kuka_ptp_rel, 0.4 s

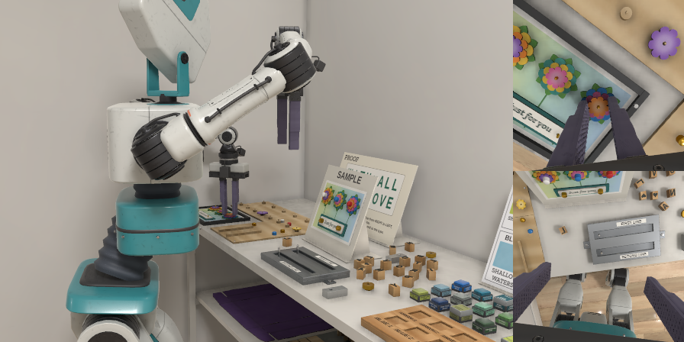R joints 122 6 -83 82 -59 103 -99, 371 31 304, 0 0 -100, 0 -100 0, 128. L joints 64 108 -77 121 91 -75 74, 274 492 23, 2 -1 -100, 87 -49 2, 27. Torso joints 298. Base. Camera 59 -1370 448, 16 98 -15, 99 -16 0

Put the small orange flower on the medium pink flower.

L: PTP_REL {A1 -0.09, A2 -0.15, A3 -0.11, A4 -0.07, A5 -0.13, A6 0.17, A7 0.08}
L: GRIP(41.5)
